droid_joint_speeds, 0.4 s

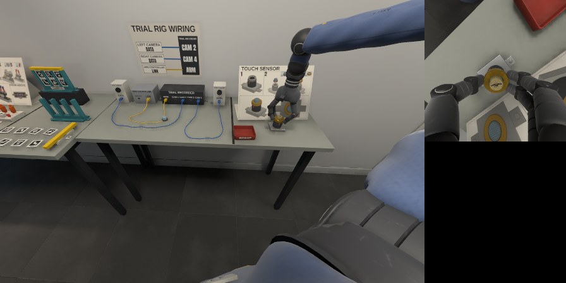R joints -22 117 9 104 -69 21 96, 615 -672 69, 0 1 -100, 94 34 0, 42, tips 0 -33 176, 15 32 178, -15 32 178. Torso joints 576. Base. Camera 130 -45 548, 67 -31 -68, -43 -90 0

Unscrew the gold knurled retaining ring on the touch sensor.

[0.01, 0.09, -0.11, 0.01, 0.13, 0.06, -1.10, 0.82, 0.000, -0.010, 0.005, 0.000, 0.008, 0.005, 0.000, 0.006, 0.002, 0.000, 0.000, 0.000, 0.000]
